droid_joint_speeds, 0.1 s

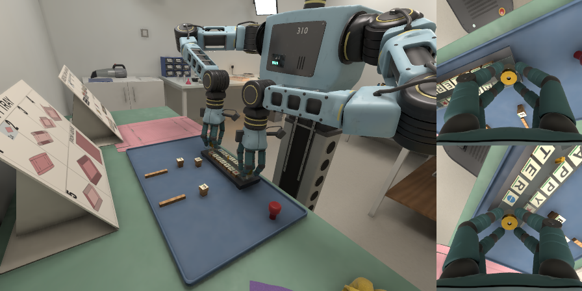R joints 90 37 -117 125 -107 68 -125, 328 -99 60, 1 0 -100, 80 60 1, 15, tips 19 -16 131, 19 16 131, -19 15 131, -19 -15 131. L joints 61 43 -89 126 -118 87 152, 324 106 60, 0 0 -100, 37 93 0, 16, tips 19 16 131, 19 -16 131, -19 -16 131, -19 15 131. Torso joints 727. Base. Camera 671 471 374, -49 -75 -44, -85 52 6

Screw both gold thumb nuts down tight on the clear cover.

[0.05, -0.04, -0.03, -0.03, 0.07, -0.01, -0.78, 0.86, 0.000, 0.000, 0.000, 0.000, 0.000, 0.000, 0.000, 0.000, 0.000, 0.000, 0.000, 0.000, 0.00, 0.00, 0.00, -0.01, 0.00, 0.00, -0.01, 0.86, 0.000, 0.000, 0.000, 0.000, 0.000, 0.000, 0.000, 0.000, 0.000, 0.000, 0.000, 0.000, 0.000, 0.000, 0.000, 0.00]
